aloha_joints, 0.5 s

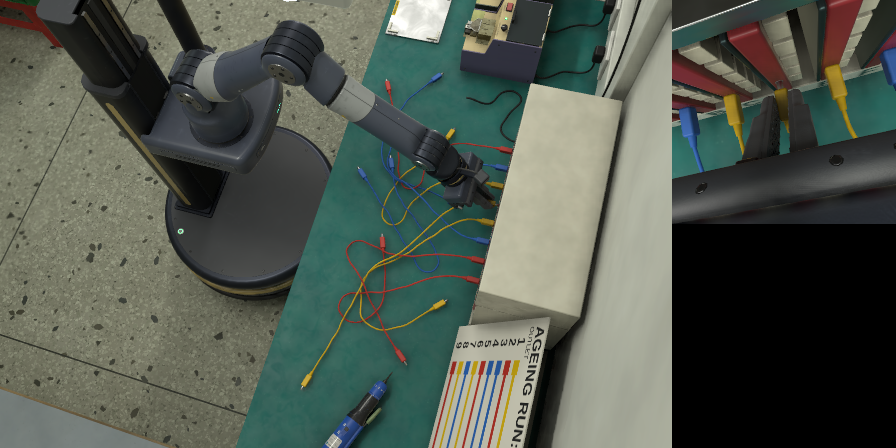R joints 7 54 67 10 21 -15, 743 -67 830, 61 -1 -79, -1 -100 1, 11. Torso joints 418. Base. Camera 754 -694 2248, -21 32 -92, 95 30 -11
[0.118, 0.951, 1.171, 0.176, 0.369, -0.256, 0.10, 0.418, 0.000, 0.000, 0.000]

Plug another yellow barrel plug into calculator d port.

[0.116, 0.985, 1.103, 0.156, 0.398, -0.233, 0.00, 0.418, 0.000, 0.000, 0.000]
